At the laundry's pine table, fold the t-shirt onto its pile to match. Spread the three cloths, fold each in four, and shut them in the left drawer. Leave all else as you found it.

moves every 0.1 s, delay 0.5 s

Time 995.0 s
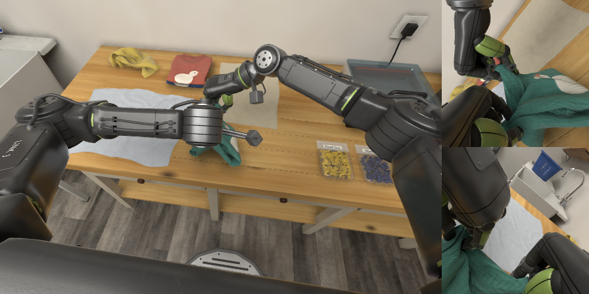C557 R494618357481598503403481516002t514524623i519539621m506545563r490543556l478542551e578571297 L488618329476597503489500401000t516449622i515431625m507455563r490457556l478459551e420579308 E508556

R506488498501502500500 L504489497500502499500
R504493497500502500500 L502493498
R503496498 L501496499500501500500
R501499498500500500500
hold
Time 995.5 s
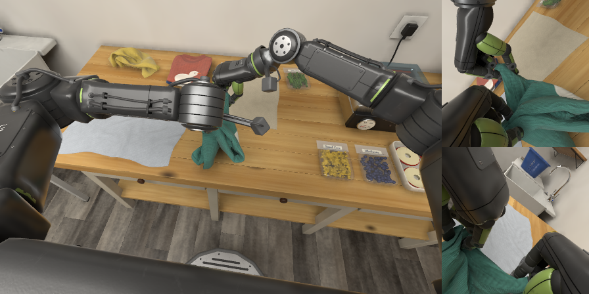C557 R500607356480598505405479524002t514525623i519539621m506545563r490543556l478542551e586564295 L492608329479598504481500402000t516449622i515431625m507455563r490457556l478459551e420567312 E508556

hold
hold
hold
R499500498
hold
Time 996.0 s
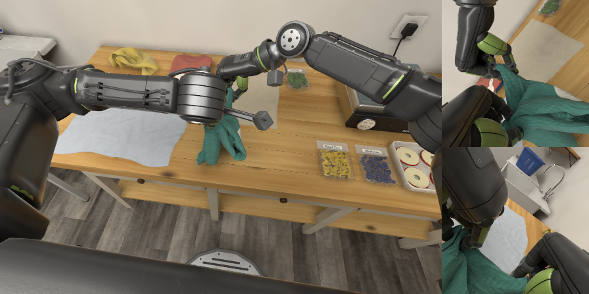C557 R502603356480598506406479526002t514525623i519539621m506545563r490543556l478542551e588562294 L493604329480598505478500402000t516449622i515431625m507455563r490457556l478459551e421564313 E508556

hold
hold
hold
hold
hold
